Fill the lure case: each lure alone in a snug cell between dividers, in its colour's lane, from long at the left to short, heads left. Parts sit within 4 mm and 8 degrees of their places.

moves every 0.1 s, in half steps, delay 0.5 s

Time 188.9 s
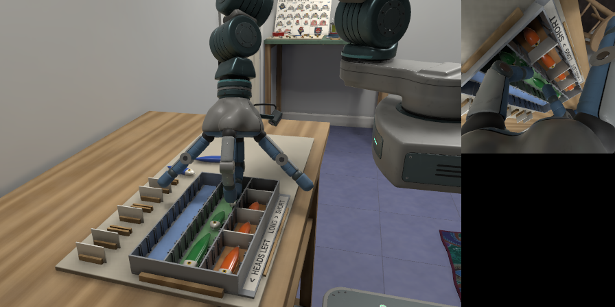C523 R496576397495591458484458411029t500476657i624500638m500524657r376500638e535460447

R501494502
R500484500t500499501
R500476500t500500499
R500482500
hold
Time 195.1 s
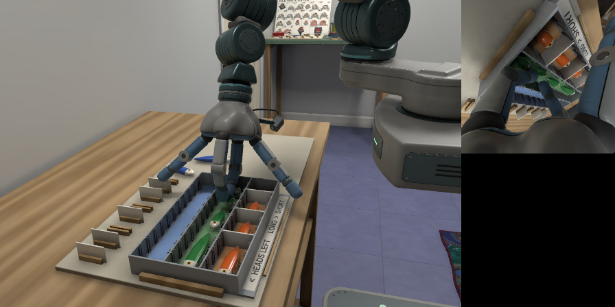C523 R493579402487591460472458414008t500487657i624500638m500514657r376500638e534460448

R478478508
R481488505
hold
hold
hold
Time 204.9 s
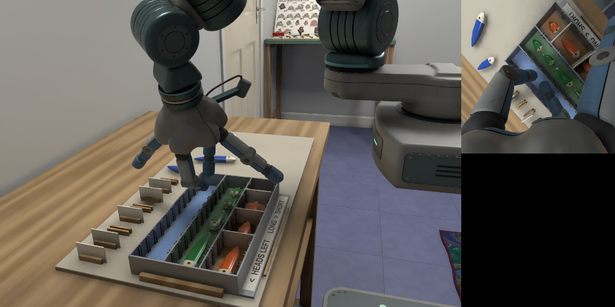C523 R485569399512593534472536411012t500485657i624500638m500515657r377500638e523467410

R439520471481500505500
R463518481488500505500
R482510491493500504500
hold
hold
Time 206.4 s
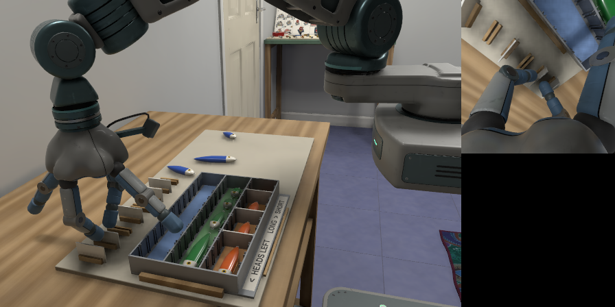C523 R447577376503600499470500405012t500485657i624500638m500515657r377500638e503486409

Ri499500501m500498498r502500502
Ri498500502r504500504
R500494500
R500482500
R500466500
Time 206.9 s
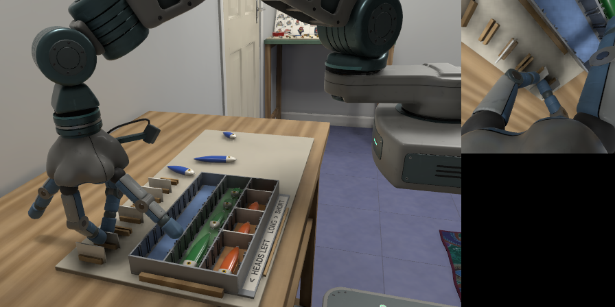C523 R447579376503600499470500405000t500492658i624500638m500510658r377500638e503486408

R500452500i499500501r499500499
R510452502
R527462504
R555478506
R582490507
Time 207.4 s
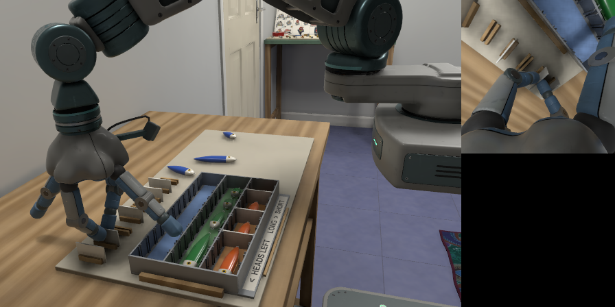C523 R447577376503600499470500405000t500491657i622500640m500510657r380500642e504485409

R600500510
R611504511
R608508511e561456529
R601514511e553468526
R579518510e538480517
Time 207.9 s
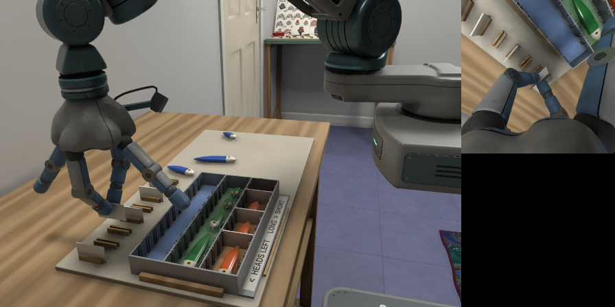C523 R453567376502600499470500405000t500491657i621500641m500510657r379500641e509477412

R554518505500500497500
R528512502
R511506501
hold
hold
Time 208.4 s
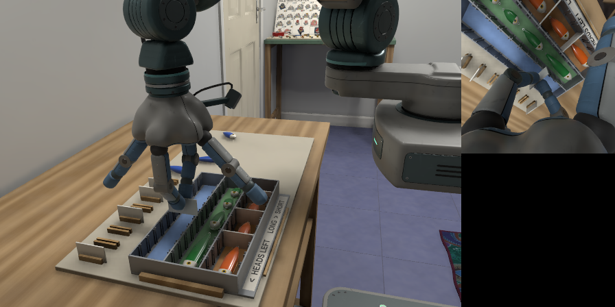C523 R480568379502600499469499405000t500491657i621500641m500510657r379500641e525464419

hold
R498506501
R498508501
R500510500
R500512500
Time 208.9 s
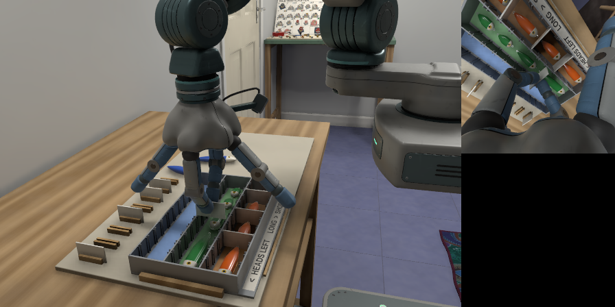C523 R488570380503600499469500405000t500491657i621500641m500510657r379500641e528462420

R501518502
R501522502
R500526500
R500526500
R500522500
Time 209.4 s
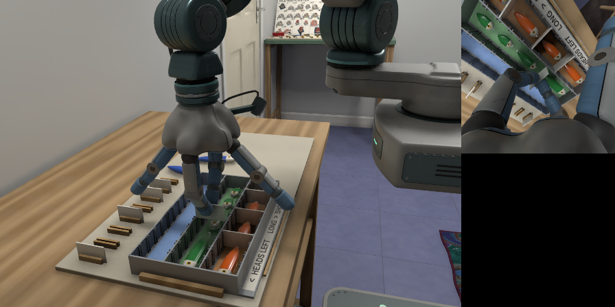C523 R487571380503600499469500405000t500491657i621500641m500510657r379500641e528463419

R500514500
R500508500m500499500
Rt500499500m500501500
Rt500496500m500504500
Rt500495500m500505500
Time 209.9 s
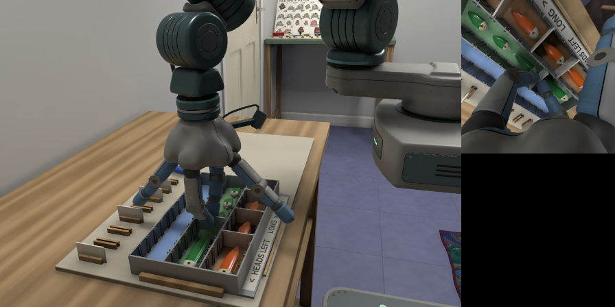C523 R487577380503600499469500405000t500491657i621500641m500510657r379500641e526465418

Ri501500500
Ri502500498m500503500r498500498
Rt500499500
Ri502500498r497500498
hold
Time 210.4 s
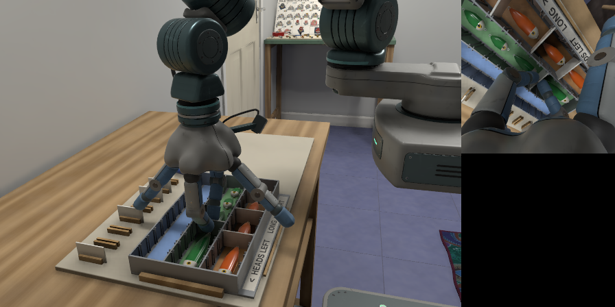C523 R487578380503600499469500405004t500488657i621500641m500512657r379500641e525466417

Ri501500499
Ri501500499r499500499
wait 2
R500486500
R498472501
R491462511
R478464526
R454478551
R436494573
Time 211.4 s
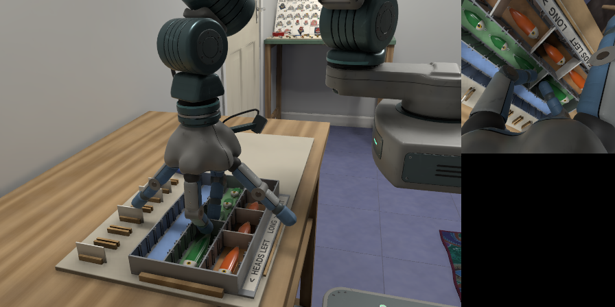C523 R487578380503600499469500405011t500485657i624500638m500515657r376500638e525466417

R420502585
R417504594
R420510591
R428516582
R445518559
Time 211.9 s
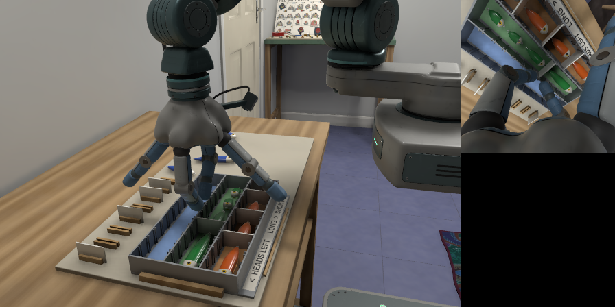C523 R482570385503600499469500405011t500485657i624500638m500515657r376500638e526463423

R466516537
R484510516
hold
hold
hold
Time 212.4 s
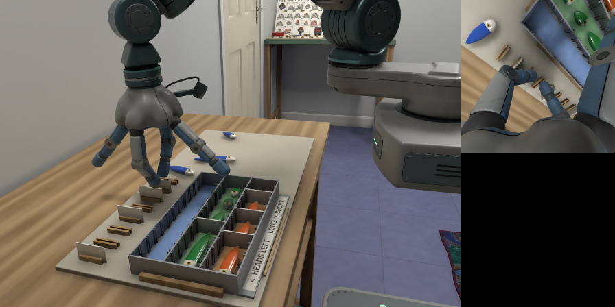C523 R462571408504600499470500405011t500485657i624500638m500515657r376500638e516469433

R502518487
R506530476
R505530481
R502520493t500504500m500495500
R500512500
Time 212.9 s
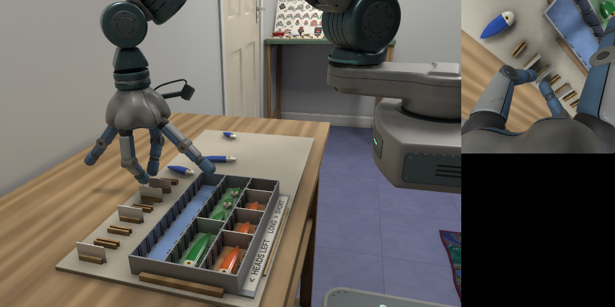C523 R457573413503600499470500405011t500485657i624500638m500515657r376500638e513471434

R500508500t500504500m500495500
Rt500504500m500495500
Rt500504500m500495500
Rt500505500
Rt500501499i499500501m500498498r501500501
